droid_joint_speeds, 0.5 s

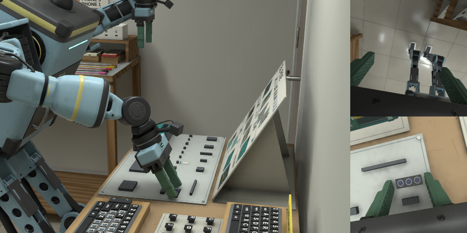R joints 131 74 -120 102 -107 48 36, 558 -460 871, 48 0 -88, -1 -100 0, 52. L joints 140 57 -77 131 122 -105 80, 329 231 1105, 0 0 -100, 0 -100 0, 110. Torso joints 400. Base. Camera 757 -1616 1405, -16 94 -29, 98 17 1

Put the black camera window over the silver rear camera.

[0.06, -0.30, 0.09, -0.43, 0.63, 0.59, -0.41, 0.53, 0.00, 0.00, 0.00, 0.00, 0.00, 0.00, 0.00, 0.00, 0.000, 0.000, 0.000, 0.000]
